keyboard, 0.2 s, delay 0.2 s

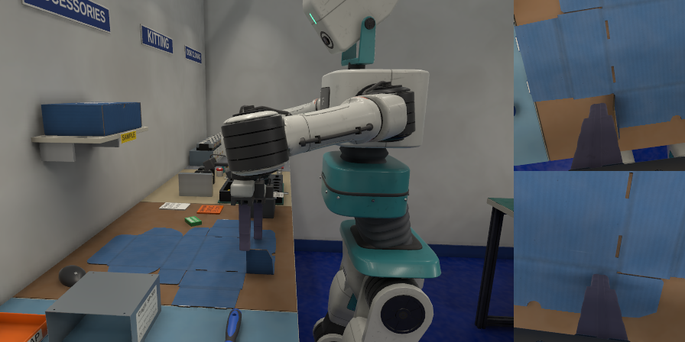R 6 426 1035, 0 100 0, 8 0 100, 0. L -26 357 806, 0 100 0, 8 0 100, 0. Base. Camera 449, 0 21 98, 100 -1 0

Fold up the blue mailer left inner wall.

R> a34 r1 w2 L> a23 f3 s36
